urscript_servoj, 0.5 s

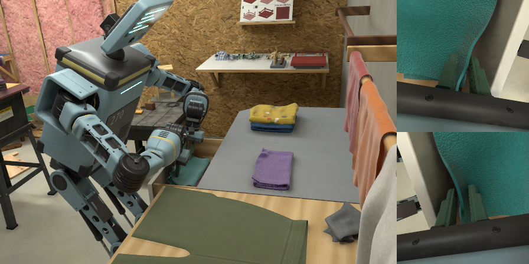R joints 83 24 -86 117 70 -82 -2, 310 -8 778, -20 21 -96, 98 6 -19, 19. L joints 70 51 -71 130 70 -83 -13, 307 156 777, -17 -24 -96, -98 -5 18, 19. Torso joints 407. Base. Camera 895 -1268 1512, -32 87 -38, 94 32 -7
servoj([1.4528, 0.4196, -1.4973, 2.0441, 1.2180, -1.4380, -0.0298]) # right
rq_move(212) # right
servoj([1.2153, 0.8894, -1.2398, 2.2690, 1.2141, -1.4461, -0.2331]) # left
rq_move(211) # left
set_torso([0.407])
set_base([0.000, 0.000, 0.0000])

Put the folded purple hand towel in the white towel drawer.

servoj([1.5184, 0.4193, -1.4469, 2.1277, 1.2411, -1.5002, 0.0344]) # right
rq_move(189) # right
servoj([1.2846, 0.8987, -1.1864, 2.3574, 1.2559, -1.5147, -0.1674]) # left
rq_move(193) # left
